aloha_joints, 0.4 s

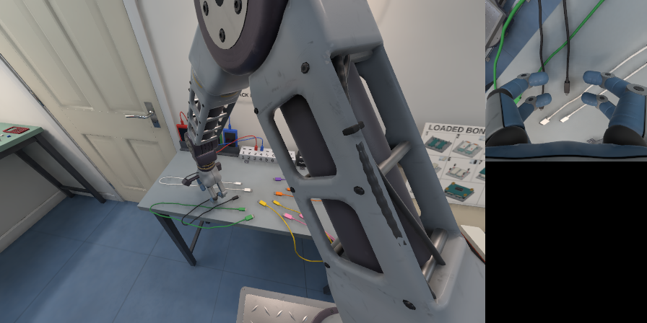R joints -45 38 107 0 35 -4, 650 382 888, 0 0 -100, 66 75 0, 47, tips 19 -31 130, 18 31 131, -18 31 130, -18 -31 130. Torso joints 438. Base. Head 9 42. Camera 282 203 1415, 73 11 -67, 15 -99 0
[-0.785, 0.665, 1.874, 0.005, 0.604, -0.067, 0.37, 0.019, -0.031, 0.130, 0.018, 0.031, 0.131, -0.018, 0.031, 0.130, -0.018, -0.031, 0.130, 0.438, 0.000, 0.000, 0.000, 0.151, 0.740]

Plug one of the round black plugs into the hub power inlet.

[-0.785, 0.668, 1.876, 0.006, 0.596, -0.065, 0.37, 0.019, -0.031, 0.130, 0.018, 0.031, 0.131, -0.018, 0.031, 0.130, -0.018, -0.031, 0.130, 0.438, 0.000, 0.000, 0.000, 0.150, 0.740]
